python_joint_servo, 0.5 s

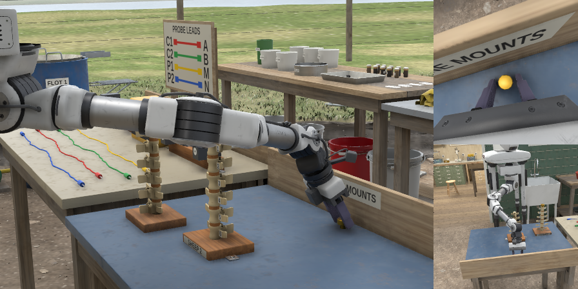R joints 45 85 -105 68 71 -52 -137, 951 -144 21, 46 -9 -88, -19 -98 0, 42. Torso joints 657. Base. Camera -126 -1349 546, 51 83 -21, 85 -53 -3
arm.servo_j([0.787, 1.482, -1.834, 1.187, 1.241, -0.909, -2.384])
arm.gripper.move(0.042)
torso.move(0.657)
base.move(0.000, 0.000, 0.000)

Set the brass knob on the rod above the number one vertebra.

arm.servo_j([0.795, 1.495, -1.825, 1.203, 1.246, -0.923, -2.382])
arm.gripper.move(0.000)
